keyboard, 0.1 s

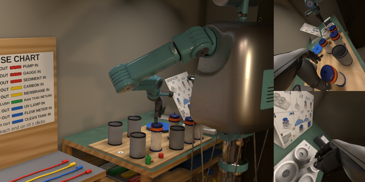R 428 487 2059, -1 100 -1, 56 1 83, 7, tips 14 35 124, 24 59 124, 6 56 124. L 114 484 1661, 0 100 0, -17 0 -99, 77, tips 15 -1 124, 24 -92 125, 6 -93 125. Base. Camera 658, 1 21 98, 100 -3 0

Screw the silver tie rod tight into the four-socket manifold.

R> s1 e4 thumb 0 -2 0
